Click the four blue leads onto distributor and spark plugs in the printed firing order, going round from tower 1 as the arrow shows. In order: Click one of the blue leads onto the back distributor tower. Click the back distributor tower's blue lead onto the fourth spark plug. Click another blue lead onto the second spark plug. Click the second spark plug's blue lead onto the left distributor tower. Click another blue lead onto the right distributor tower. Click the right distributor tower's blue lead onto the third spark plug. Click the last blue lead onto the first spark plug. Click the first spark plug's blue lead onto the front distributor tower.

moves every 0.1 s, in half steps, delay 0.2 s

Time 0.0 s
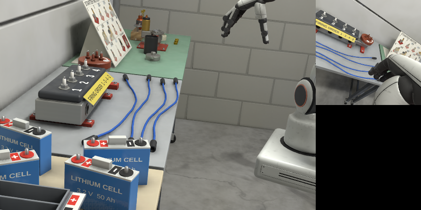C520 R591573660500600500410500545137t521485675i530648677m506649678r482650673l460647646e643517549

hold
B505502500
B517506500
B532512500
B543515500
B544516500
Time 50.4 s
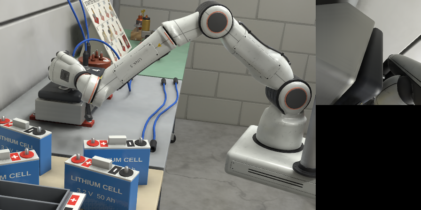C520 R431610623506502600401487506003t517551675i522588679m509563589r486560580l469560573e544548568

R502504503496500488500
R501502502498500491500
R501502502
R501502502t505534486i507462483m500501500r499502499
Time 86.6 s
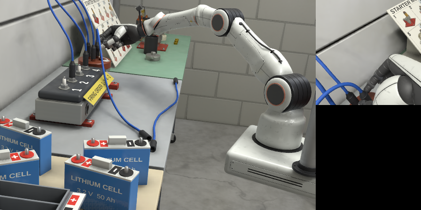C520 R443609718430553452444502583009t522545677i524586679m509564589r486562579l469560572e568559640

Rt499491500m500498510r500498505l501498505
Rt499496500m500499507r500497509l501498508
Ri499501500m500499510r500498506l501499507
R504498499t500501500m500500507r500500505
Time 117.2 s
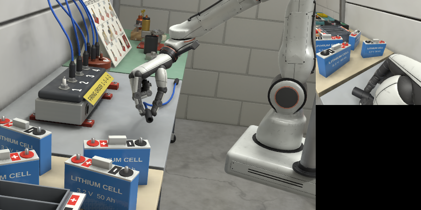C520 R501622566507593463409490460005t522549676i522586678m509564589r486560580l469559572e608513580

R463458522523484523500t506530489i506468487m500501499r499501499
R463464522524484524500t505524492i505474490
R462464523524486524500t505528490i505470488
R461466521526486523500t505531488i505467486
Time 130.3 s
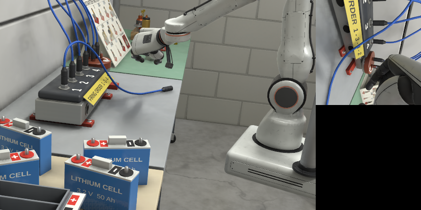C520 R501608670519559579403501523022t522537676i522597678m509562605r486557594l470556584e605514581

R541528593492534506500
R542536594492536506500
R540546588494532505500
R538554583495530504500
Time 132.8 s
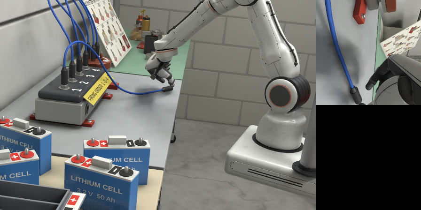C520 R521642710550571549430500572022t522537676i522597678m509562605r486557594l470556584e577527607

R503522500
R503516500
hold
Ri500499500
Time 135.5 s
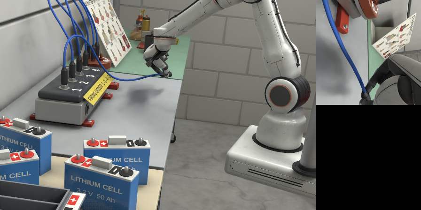C520 R516629709543579544435493576005t521549674i523586676m509564589r485561579l469560572e582523603

R473450508495514535500
R475454510496516534500m500500501l501499501
R475460510496516534500t502512497i502488497
R473462511495516535500
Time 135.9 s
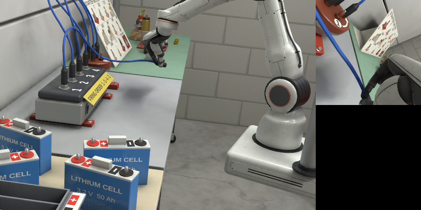C520 R509617710525590536447481583007t521547675i522586676m509565588r486562578l468560571e587521601

R473466511495514535500t502516495i503485495
R472468510495514535500t502519493i503481493
R472470510493516533500t502523492i503478492
R472470510492516535500t503526490i504475490
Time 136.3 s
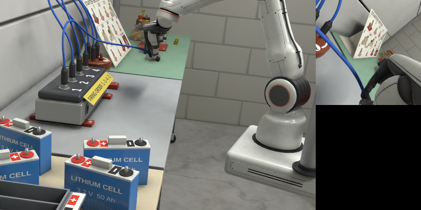C520 R502610713505595531463473589006t521548675i523586677m509564588r486562579l468559572e588520601

R472472510492516535500t503529489i505471488
R472474507491514533500
R471476505491514533500t504531488i506469487
R468476505489514534500
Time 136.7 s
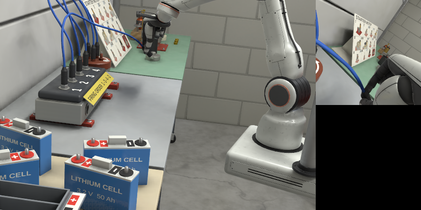C520 R494604715484595525481472594005t521549675i522586676m509564588r486562579l468559572e588521602

R467476503488514533500
R467478503488514533500
R464482503488514533500t509530489
R463484502488512533500t512530488i495470486
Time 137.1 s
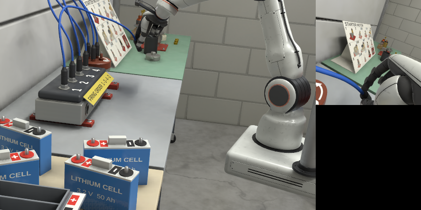C520 R485599716464591520498478598003t517550674i533584677m509565589r486562579l468559572e587521603

R455488498486512534500
R451490496488512533500t514530488
R443502489488512530500
R436512484491510527500
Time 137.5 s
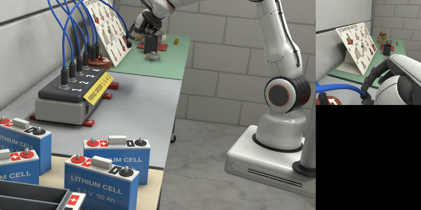C520 R475596716444581515512489599002t517551674i533584677m509565589r486562579l468559572e585523605

R441518481494506518500t514530488i495468486
R454518481497502510500
R476510489t514531487i497468485
Rt510525491i500474490
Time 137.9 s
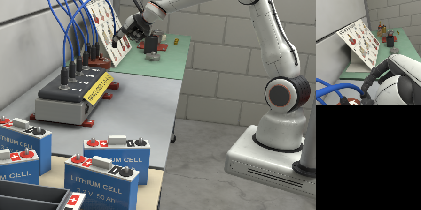C520 R461598713431571514520500598003t519550675i531585677m509565589r486562579l468559572e579526607

Rt504518494i500483494m500500499r500500499l500501499
Rt497512497i501490497
Rt494511497l501500500
R502498499m500500501
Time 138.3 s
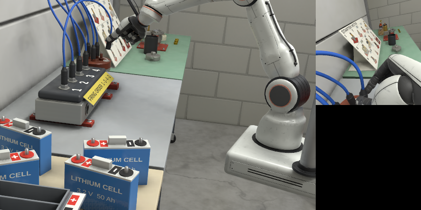C520 R458599712430570514520500598005t532549675i522585677m510564588r486562579l468560572e577527607

Rt497513496r500500501
hold
hold
hold
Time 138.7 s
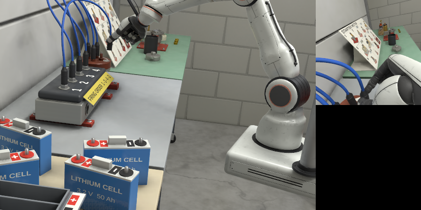C520 R458599712430570514520500598006t526548676i522586677m510564588r486562578l469560571e577527607

hold
Rt500512496i502487496
R500498497502500499500
R491500492509500498500
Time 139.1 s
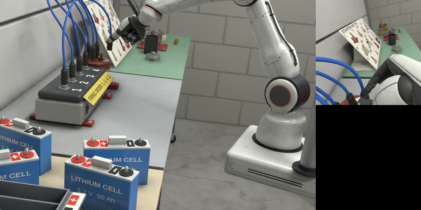C520 R458599712430570514520500598006t525548676i522586677m510564589r486562579l469560572e577527607

R480500485516500495500
R475500482521500494500t499514495i502486495
R475498482523502494500t500518494i503482494
R475500482523502494500t500521493i504478492
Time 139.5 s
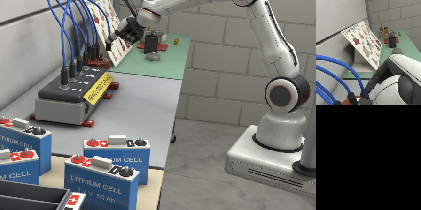C520 R456600711431570518520494598006t525548676i522586677m510564589r486562579l469560572e575527607

R476500483520500497500t501525491i504475490
R487502490512500498500t502528489i505472488
R499506496504500499500t503532488i506469487
R502510499t501525491i504476491r499500499
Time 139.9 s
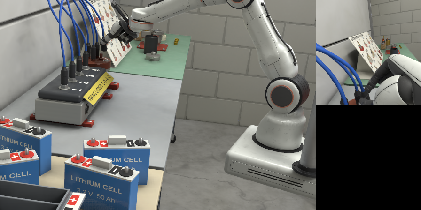C520 R450600707434569530519477595006t523548675i522586677m510564589r486562579l469560572e571529605

R503514500t500517495i501482494m500500498r499501498l500501499
R503522500t500513496i498485495
R502530499t501517495i502482494m500500499r500500499
R500532497t502520493i504478492m500500501r500499501l501499501
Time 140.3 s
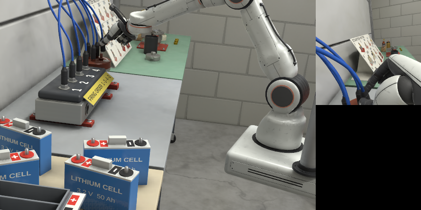C520 R450601707434569532519475595005t523549675i523586677m510565588r485562579l468560571e570530605

Rt501523491i504474490
Rt501525490i505470488
Rt501528489i505466486
hold
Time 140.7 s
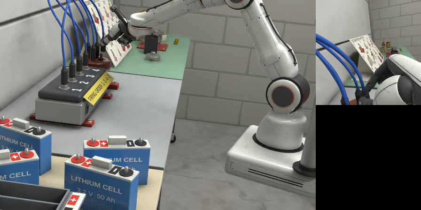C520 R450601707434568532520474595004t524552674i523588678m510565588r485561579l468560571e570530605

R499522498
R500516500
R500512500
R500506500
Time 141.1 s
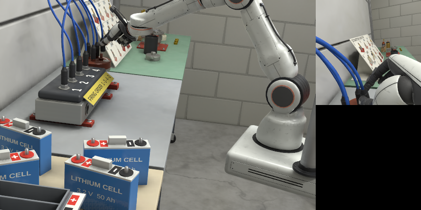C520 R450602707434568532520475595003t526552674i528588678m510565588r485561579l468559572e570530605

R500502500
R500500500
hold
hold
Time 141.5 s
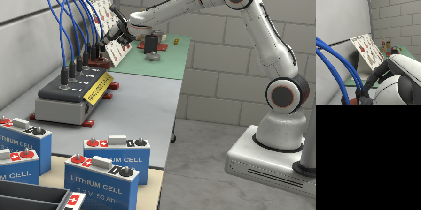C520 R450601707435569531519475595004t524552675i528588678m510565588r485561579l468559572e570530605

hold
R504500502488500504500
R504498502475500510500t503529488m500500501
R502496503470500511500
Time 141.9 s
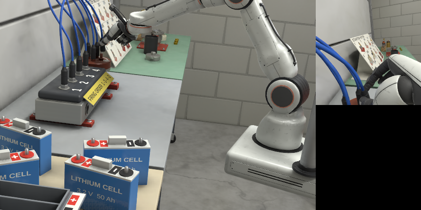C520 R449601707434569531519476595003t524552675i528588678m510565588r485561579l468559572e570530605

R501494502472500510500
R502496499483498504500
R503500498
R504508499t507526490i500470488
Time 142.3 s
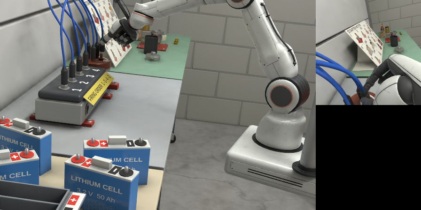C520 R449601707429569517521497598003t521552675i528588678m510565589r485561579l468559572e572529606

R503514500t506519493i498476491m500500499r500501499
R503520500t505512496i496484494m500500498r500501498l500501499
R502518499t505510497i497486496m500500499r500501499
R502512499i501487496l501500500
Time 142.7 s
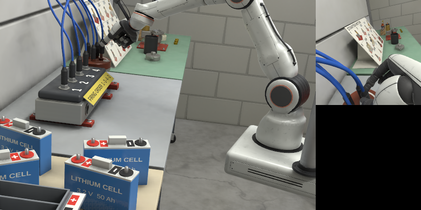C520 R449603707430569516520498598004t522551675i525588678m510565589r486562579l468559572e572530607

Rt503516495i503484495r500500501
R502504496498500501500t502520493i503480493m500500501l501499501
Rt502524491i503477492
Rt502527489i504474490
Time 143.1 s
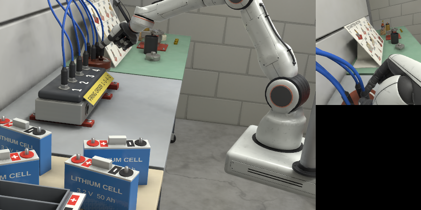C520 R449605707429569516520498598005t525549675i523587677m510565588r486562579l468560571e571530607

Rt503532487i505469488
R500512497i506469487
R500524497502500499500t503531487
R501534494
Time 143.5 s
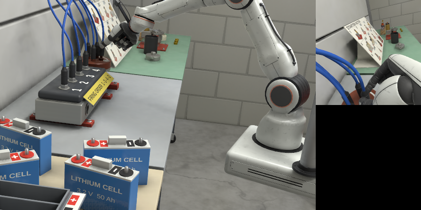C520 R449605707429569516520498598004t524550675i522587677m510564588r486562579l468559572e572530607

R501532494504500499500
R501536494
R498538494503500498500t500529488i500467486
R498540494502500496500
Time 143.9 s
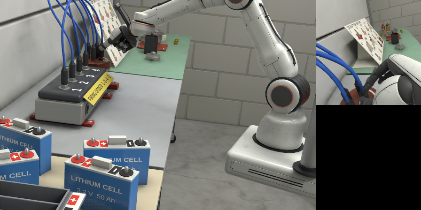C520 R450608706429568518520495598004t526551675i528587678m510565588r486562579l468559572e571530607

R498534494
R492530496i489470487
R490532497
hold
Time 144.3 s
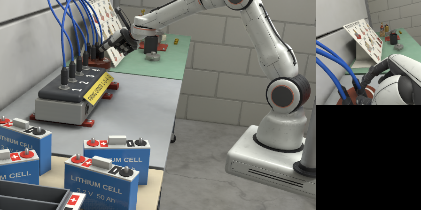C520 R451610706429568519521494598004t533550674i540586678m510565588r486562579l468559572e570531607

Ri500465485
hold
hold
hold
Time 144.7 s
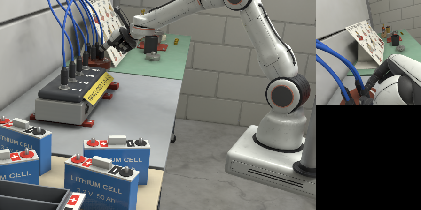C520 R449609706428567520520492598003t525553674i524589678m510565588r486562579l468559572e570531607

R502536496
R503522498492502496500
R503512500490502497500
R503506500
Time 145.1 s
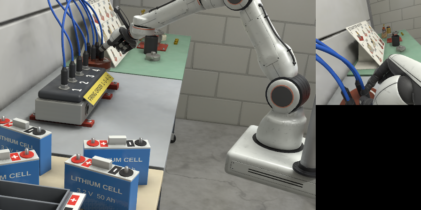C520 R449608706429567519519492598003t525553674i524589678m510565588r486562579l468559572e570531607

R504504499
R504502499496502498500
hold
hold
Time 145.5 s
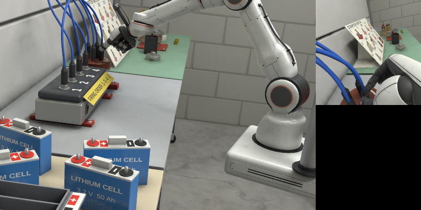C520 R449608707429568517520495598003t522552674i523589678m510565588r486562579l468559572e570531608

hold
R504498499500500500500
R506498498
hold
hold
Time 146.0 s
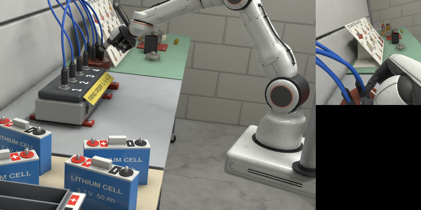C520 R449608707429569517520496598003t522552674i523589678m510565588r486562579l468559572e570531608

R506502498t502514495i502482494
Rt501500500i500499500
R506502498499502498500t500499500i500501500
R509500498t500499500i500501500
R519486495t499499500i500502500
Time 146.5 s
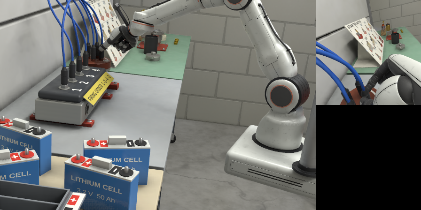C520 R449608707429568517520496598005t522551674i523589678m510565588r486562579l468559572e571531608

R532466492t499498500i500502500
R545440489501500502500t499488501i499509500m500498506r500497504l501498505
R555428489501500502500t499481502i499514500m499499508r500498504l501498504
R560422488t500478502i499517500m499499508r500497509l501497508
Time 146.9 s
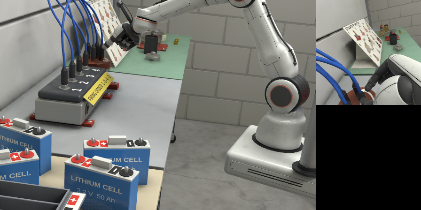C520 R454603705430569517521496598009t522549674i523593678m510564589r486562579l468559572e574528606

R557426488500500500500t500484501i499510500m499500509r500499505l501499505
R548442487499500498500i500504500m500499508
R537462486498498497500m500499507r500500503l501500502
R520482489l500500502
